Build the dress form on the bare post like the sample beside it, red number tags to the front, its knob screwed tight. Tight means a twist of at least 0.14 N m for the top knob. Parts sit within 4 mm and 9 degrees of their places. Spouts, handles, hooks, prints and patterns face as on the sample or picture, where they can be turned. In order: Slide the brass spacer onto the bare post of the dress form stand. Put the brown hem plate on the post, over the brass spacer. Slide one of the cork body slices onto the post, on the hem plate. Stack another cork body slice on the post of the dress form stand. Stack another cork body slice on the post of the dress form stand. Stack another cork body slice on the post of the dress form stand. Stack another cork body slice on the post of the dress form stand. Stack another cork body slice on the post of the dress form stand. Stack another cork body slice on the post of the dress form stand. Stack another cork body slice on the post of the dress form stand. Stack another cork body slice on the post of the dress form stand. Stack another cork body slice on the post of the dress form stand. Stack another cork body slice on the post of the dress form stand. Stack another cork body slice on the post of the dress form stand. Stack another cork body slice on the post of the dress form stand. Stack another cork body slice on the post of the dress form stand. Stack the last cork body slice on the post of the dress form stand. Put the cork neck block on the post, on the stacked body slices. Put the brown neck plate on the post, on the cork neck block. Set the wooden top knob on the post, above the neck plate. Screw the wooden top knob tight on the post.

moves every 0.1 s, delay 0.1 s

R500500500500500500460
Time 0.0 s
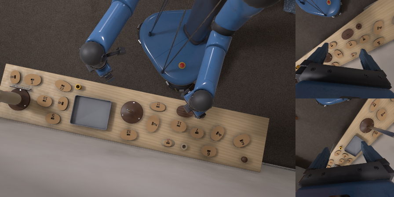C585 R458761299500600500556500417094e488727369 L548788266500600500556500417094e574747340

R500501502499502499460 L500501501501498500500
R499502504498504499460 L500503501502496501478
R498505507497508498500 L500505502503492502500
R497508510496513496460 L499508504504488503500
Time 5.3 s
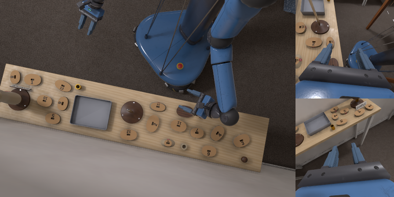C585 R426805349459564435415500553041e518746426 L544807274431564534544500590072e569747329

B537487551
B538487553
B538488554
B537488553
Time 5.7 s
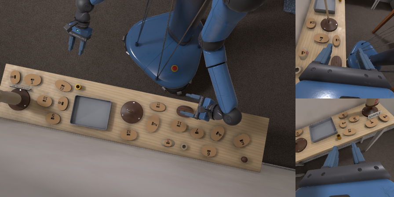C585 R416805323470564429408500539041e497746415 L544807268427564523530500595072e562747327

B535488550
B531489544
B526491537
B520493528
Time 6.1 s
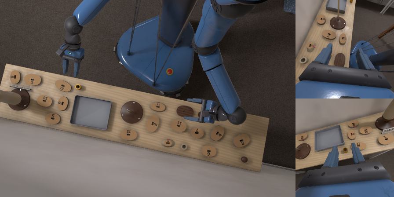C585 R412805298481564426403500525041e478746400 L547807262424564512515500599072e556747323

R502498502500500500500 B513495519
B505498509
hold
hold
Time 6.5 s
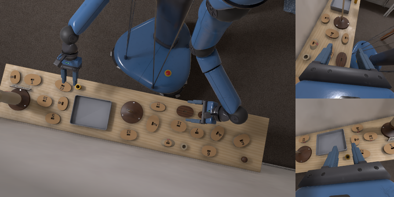C585 R412805290485564425402500520041e471746393 L548807260424564508511500599072e553747322

R501499501
hold
hold
hold
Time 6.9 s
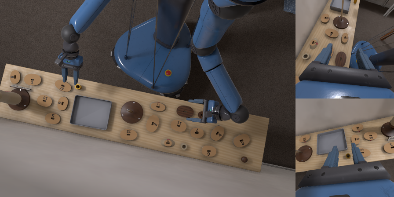C585 R413805291485564425402500520041e472746394 L549807261424564508511500599072e554747322

hold
hold
hold
R500501500 L500501500
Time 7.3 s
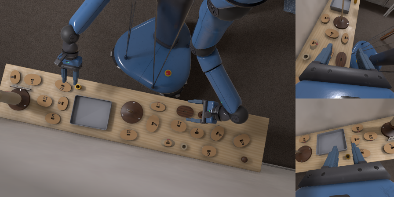C585 R412805291485564425402500520041e471746394 L549807261424564508511500599072e553747322

R500506500e500506500 L500506500e500506500
R500514500e500515500 L500514500e500515500
R500521500e500521500 L500521500e500521500
R500525500e499522499 L500525500e501521499
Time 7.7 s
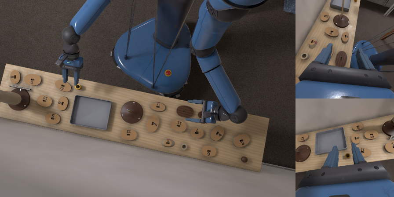C585 R413810291485564425402500520041e471749394 L549811261424564508511500599072e554750322

R500524500e499521499 L500524500e501521499
R500521500e500520500 L500521500e500520500
R500520500e500520500 L500519500e500520500
R500520500e500520500 L500520500e500520500
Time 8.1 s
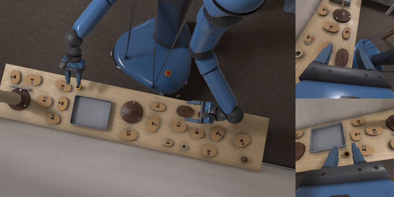C585 R412820291485564425402500520041e471758393 L549822261424564508511500599072e554760321

R500519500e500520500 L500520500e500520500
R500515500e501520501 L500515500e499520502
R500507501e502514502 L500507500e499514502
hold
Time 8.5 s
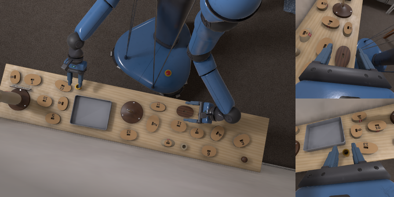C585 R412827290485564425402500520041e471767393 L549829261424564508511500599072e554769322

hold
hold
L500500500
R500501499
R500505496
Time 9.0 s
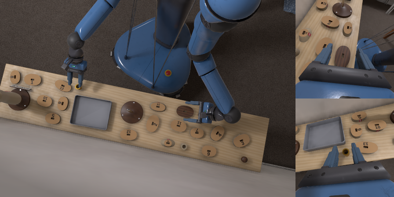C585 R412827291485564425402500520041e471768394 L549829261424564508511500599072e554770322

R500511493500499500500
R499516493
R499518495
R500517497
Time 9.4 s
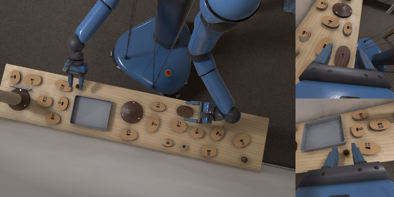C585 R412832288485564425402500519041e469769391 L549829261424564508511500599072e553770322

R500515500
R500513500
R500512500
R500508501
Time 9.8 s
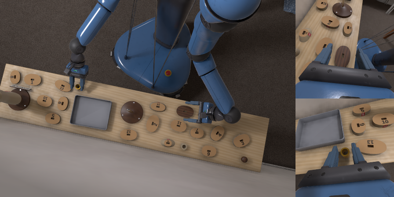C585 R412838288485564425402500519041e467769389 L549829261424564508511500599072e553770322

hold
R500500500
R501500500500500500469
hold
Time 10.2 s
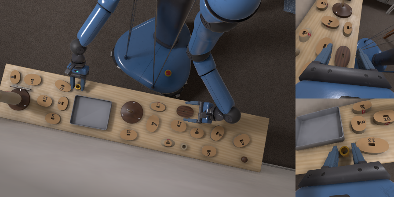C585 R412841288485564425402500519041e467769388 L549829261424564508511500599072e553770322

R500500500
hold
hold
hold
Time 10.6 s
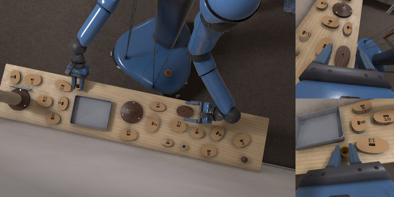C585 R412841288485564425402500519026e467769388 L549829261424564508511500599072e553770322

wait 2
R500491500
R503480499500499500500
R511469496500495500500
R521462492500491500500
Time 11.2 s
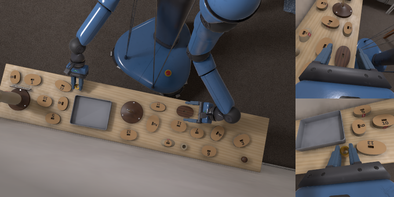C585 R413835287487564425402500518026e468769390 L549829261424564508511500599072e553770322

R529458488500487500500
R534458486500485500500
R536458485499484500500
R537459486499484499500
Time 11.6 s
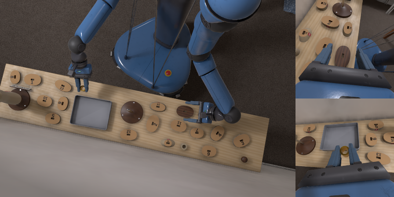C585 R426817282501565424400499498026e469769394 L549829261424564508511500599072e553770322

R536459486500484499500
R536458486500484500500
R536457486500483500500
R537458486500483499500
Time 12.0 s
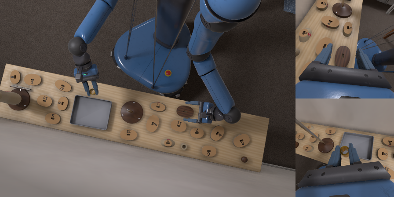C585 R442799277519565426403499475026e466769393 L549829261424564508511500599072e553770322

R537458486499484499500
R536458486499484499500
R536458487500483500500
R536458487500483500500
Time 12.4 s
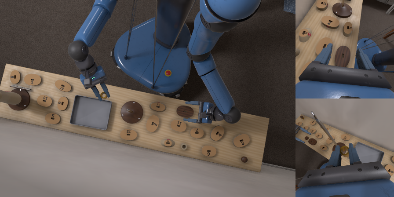C585 R458781271536564433412500452026e461770384 L549829261424564508511500599072e553770322

R535459488500484499500
R532462489500486499500
R524471491500489500500
R516480494500492500500
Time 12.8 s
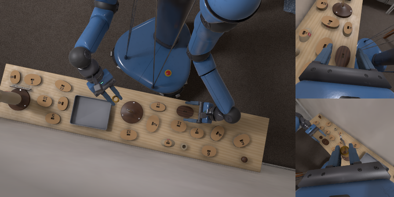C585 R472766267549565442423500436026e458769368 L549829261424564508511500599072e553770322

R509489498
hold
hold
hold
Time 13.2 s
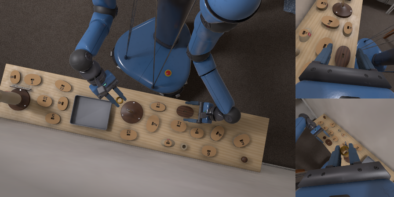C585 R476760266553565445428500431026e457768362 L549829261424564508511500599072e553770322

R505501493
R511501486
R515501482
R516501482499500500500
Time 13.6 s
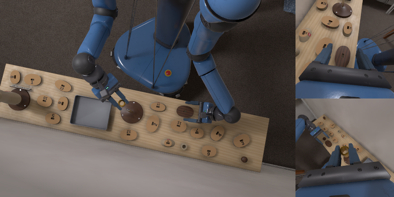C585 R479761262553565445428500430026e457768360 L549829261424564508511500599072e553770322

R511504488
R506508494
R502512499
R500515500
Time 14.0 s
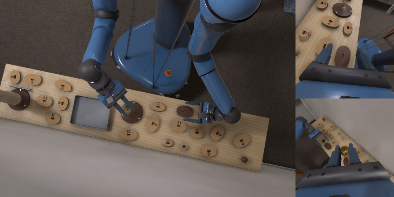C585 R484763257553564445428500430026e458767357 L549829261424564508511500599072e553770322

R500518500
R500522500
R500526501
R500531501 L500501500
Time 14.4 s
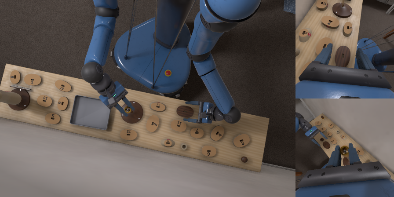C585 R484773257553564445428500430026e459768361 L549829261424564508511500599072e553770322

R500541500 L499507501
R500549500 L498514501
R500553500 L498521501500499500500
R500554500 L498526500
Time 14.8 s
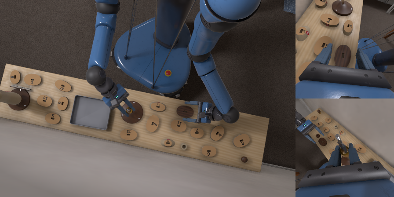C585 R484792257553564445428500430026e459769367 L548834261424564508511500599072e554770321

R500554500 L499523500
R500554500 L500515500500500500469
R500553501 L500507501
R500550501 L500502501
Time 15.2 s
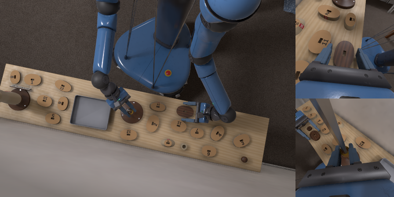C585 R484813257553564445428500430026e459769369 L548842261423564508510500600072e556770318

R499542500
R499532500
R500520500
R500511501500500500512
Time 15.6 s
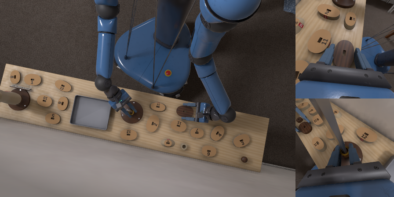C585 R484833257553564445428500430026e459769365 L548842261424564508510500600059e556770318

R500504501
hold
hold
hold
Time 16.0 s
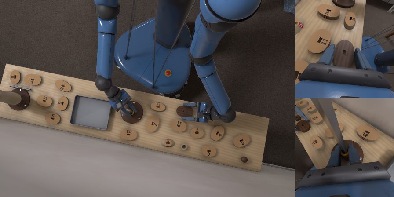C585 R484835257553564445428500430032e459768364 L548842261424564508510500600059e556770318

hold
hold
hold
R495494505 L500491500
R489489510 L498481499
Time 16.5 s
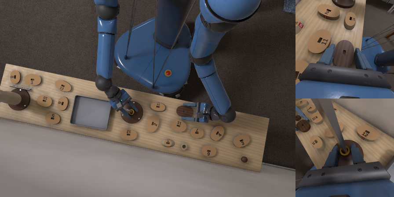C585 R484835257553564445428500430038e459769364 L548842261424564508510500600059e556770318

R483484513498502499500 L489471497
R478480513496504497532 L480463495
R474482507493507495500 L471461493500500500500
R473487498490509494500 L466460491
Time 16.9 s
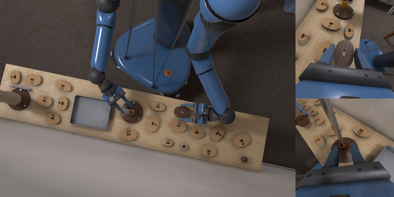C585 R475827262553560440425499434038e459770372 L542828259424565508510500600059e553770323

R470489495489512494500 L464460490
R467490496489514495500 L464461490500500501500
R464489498490515496500 L464461490
R462490500490515496500 L464461490
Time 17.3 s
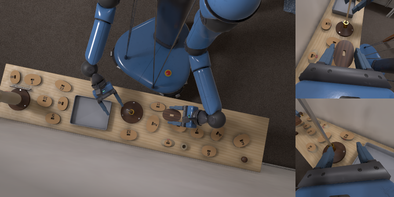C585 R461822261544545422414496449070e459770377 L526811255425565508510500599059e551770328

R460491503491516497500 L464460490499500501500
R459494505492517498500 L464460490
R459494506493517498500 L464460489500501500500
R458495506494517498500 L465461489
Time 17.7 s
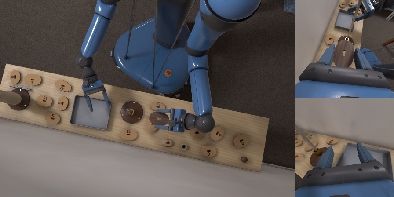C585 R443819262525532409404495472070e461770382 L511794251425565507510500599059e552770326

R457497507495518499500 L464461490
R457498507496519499500 L464461490
R456498507497519498500 L465460490
R456500506498518498500 L466461492
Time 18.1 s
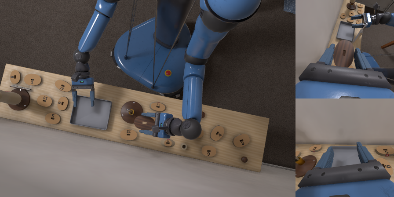C585 R424818264500525403400497499070e462770384 L495777246425566508511500599059e551770315

R456501506499519499500 L468465499
R456501506500519498500 L472470508
R457502506501519497500 L481480522500501501500
R459502506501518497500 L490491532
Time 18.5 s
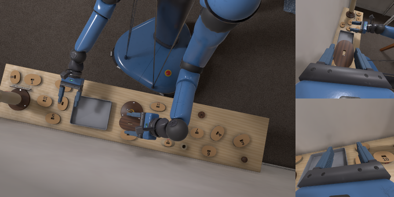C585 R407818266477524406403500524070e461770382 L483764246425565508511500599059e547768306

R460502505501518497500 L496498531
R461502505501519497500 L500500523
R463503506502519496500 L501501512
R464503508502518495500
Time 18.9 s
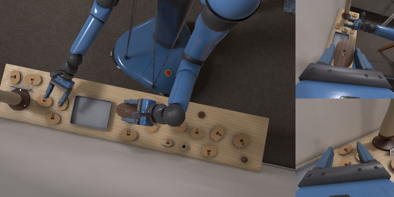C585 R387819269450528418415504553070e458770377 L480762259424565509512500599059e548769314

R465504510502518495500
R468505512502518495500
R470504513503518496500 L500500500500500501500
R473505515503518495500
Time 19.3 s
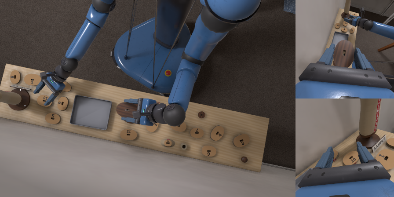C585 R372821273433535435433508574070e454769372 L480762258424565509512500599059e548769314

R475505516503518494500
R478507517503517494500
R480506518503517494500
R482506519503518494500
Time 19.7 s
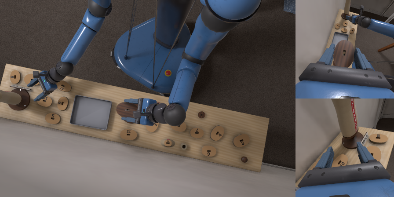C585 R362824279422543453452509588070e451769367 L480762259424564509512500599059e548769315

R485507520504517494500
R488506520504517493500
R491506520504517492500
R493505519504517493500
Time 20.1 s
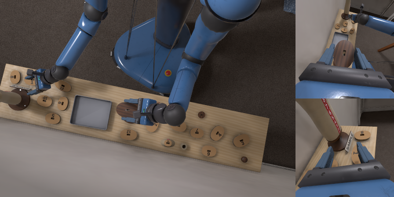C585 R354827289418554480481507598070e447767362 L480762259424564509512500599059e548769315

R496505519504516493500
R498504518504514493500
R500503514503511494500
R501502509502508496500
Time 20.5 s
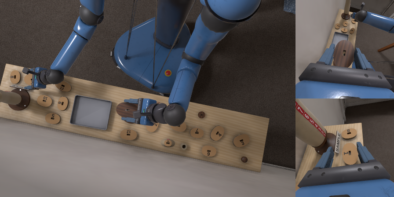C585 R353829297422563502504502600070e443765357 L480762259424564509512500599059e548769315

R500500505
hold
hold
hold
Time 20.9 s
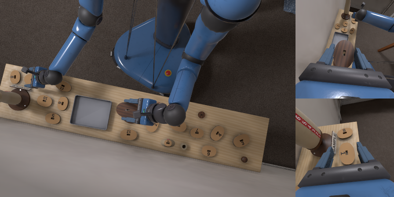C585 R353830299424564507509500600070e442765356 L480762259424564509512500599059e548769315

L500503502500502500500
L500507503500503500500
L500511502
L500513501
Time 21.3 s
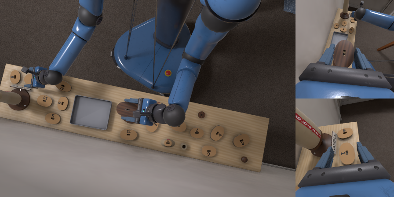C585 R353829299424564507509501600070e442765356 L480764259424564511514500599059e549770315

L500516501
R500501500 L500519500
R498506500 L500522500
R496512500 L500525500
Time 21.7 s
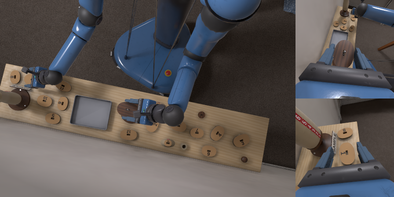C585 R353830299424564507509501600070e442765356 L480771259424564511515500599059e550770319

R495518501501500500500 L500534500
R495521501 L500543500
R497518500 L500548500
R499514499 L501550500
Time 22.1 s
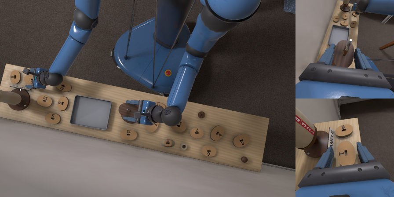C585 R350838299424564507509500600069e438762351 L480788259424564511515500599059e552770324

R500511499 L501552500
R500509499500499499473 L500552500
L500551500
R499502499 L500548499
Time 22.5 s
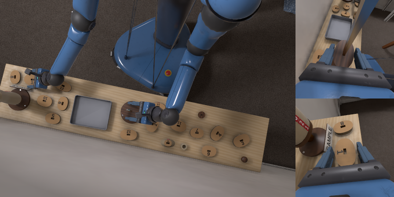C585 R351842299424564507509500600069e436761348 L480811260424564511515500599059e553770327

R499500499500500500500 L500538500
L500528500
L501518500
L501510500500500500512
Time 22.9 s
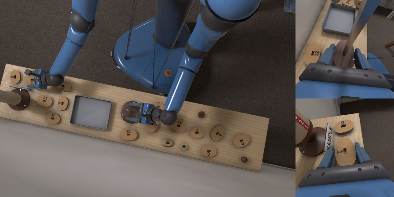C585 R350843299424564507509500600059e435760348 L480827259424564511515500599059e553770325

L500505500
hold
hold
L500499500
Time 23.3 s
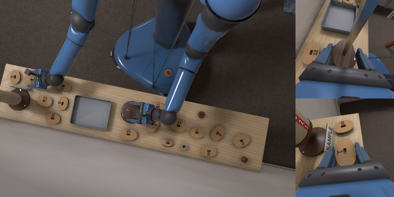C585 R350842299424564507509500600059e435760348 L480829259424564511515500599071e552770325

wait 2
R500493500 L506495499
R501486499 L513491498
R503480495498498503500 L521488495500501500500
R506476491497495505500 L529488491500502500523
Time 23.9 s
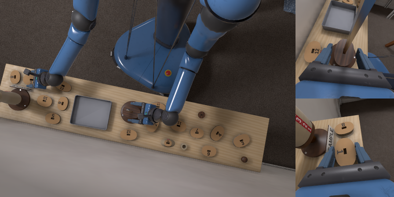C585 R350840298424565507509500600059e437762350 L482827259424564511514500599071e553770326

R511477485495492508500 L534496485500505500500
R516481479492489510500 L535505480500508500500
R520481476491487510500 L534510476500509500500
R523479476491487510500 L531512477500509499500
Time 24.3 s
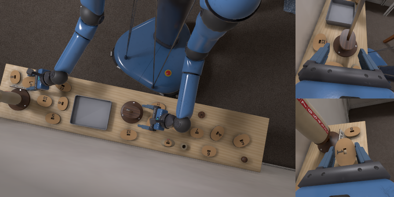C585 R355830292417556492497509600059e445766358 L497825253425564516521500598093e552770321

R526478477491487510500 L524509483500507499500
R528477479491486509500 L516505489500505499500
R531475481491485509500 L508503495
R534474483491485508500
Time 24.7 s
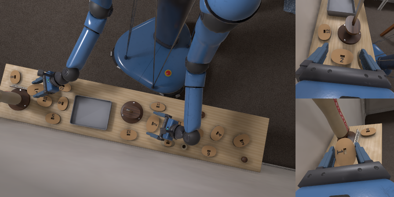C585 R367820282415542468475520595059e453769367 L507829245427564524532500595094e552769308

R536473484491484507500
R537473485491484507500
R538473485492484506500
R539472484493484506500
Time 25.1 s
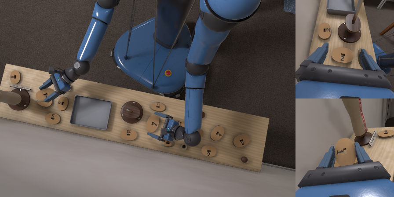C585 R383809275421526444451528583059e459770378 L508829245428565525532500595094e552768307

R538471483493483505500
R537472483493482505500
R536472482494482505500
R536473480494482504500
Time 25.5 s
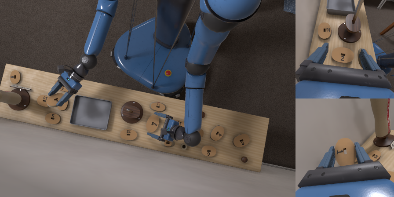C585 R400796268437514424430531564059e462770387 L508829245428565525532500595094e552768307

R535474479495482504500
R533476478496482504500
R532476477496482504500
R531476476497481505500
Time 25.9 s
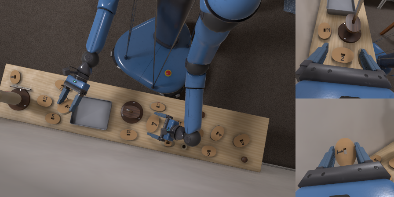C585 R415785259459504409414530540059e463770388 L508829245428565524532500595094e552768307

R530477476497481505500
R528478477498482505500
R528480480499482505500
R529480483499482505500
